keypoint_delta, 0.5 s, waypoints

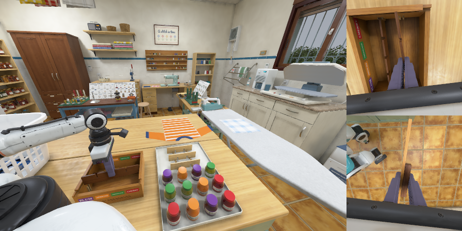R 402 243 -119, 0 100 0, 100 0 2, 19. L -268 435 355, 0 100 -1, 28 -1 -96, 4. Base. Head 46 25. Camera 539, 0 42 91, 100 0 0

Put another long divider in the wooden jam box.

R500499500519501500480501499 L499528499498500505503499498 B500500500 E499500
